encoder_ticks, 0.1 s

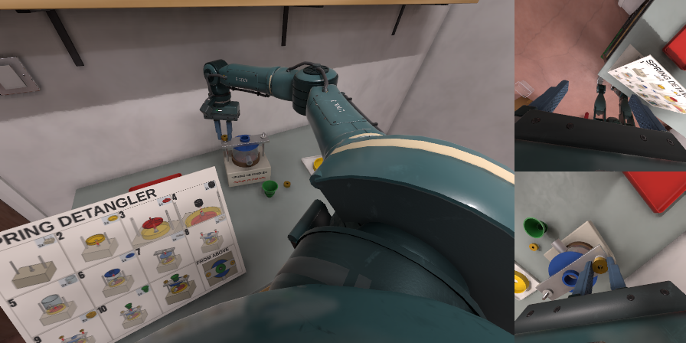R joints 95 53 -100 57 -84 87 -118, 552 -464 189, 0 1 -100, 85 52 0, 25. L joints 131 42 -112 90 -60 97 -136, 464 230 390, 0 0 -100, 0 -100 0, 110. Torso joints 459. Base. Head -51 41. Camera 82 -66 555, 47 -58 -66, -78 -63 0
3133,2652,914,2699,1092,3040,710,25,3543,2524,772,3068,1362,3156,498,110,459,0,0,2048,1466,2520

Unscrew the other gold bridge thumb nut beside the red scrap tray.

3124,2654,929,2700,1084,3042,414,20,3543,2524,771,3067,1362,3156,497,110,459,0,0,2048,1468,2519
